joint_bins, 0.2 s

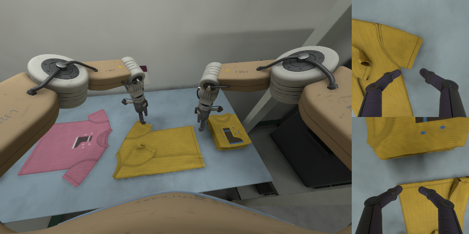R joints 94 1 -121 65 -63 15 -23, 455 -128 87, 1 0 -100, -100 1 -1, 34, tips 0 -26 146, 0 25 146. L joints 91 0 -124 45 -64 24 -39, 500 176 87, 0 0 -100, 100 0 0, 40, tips 0 29 146, 0 -28 147. Torso joints 557. Base. Head 0 52. Camera 95 0 619, 61 0 -79, 0 -100 0

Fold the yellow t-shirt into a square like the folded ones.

120 119 123 107 137 136 114 51 128 132 127 128 122 127 122 133 123 120 133 131 124 59 128 123 127 128 135 126 128 128 128 128 128 128
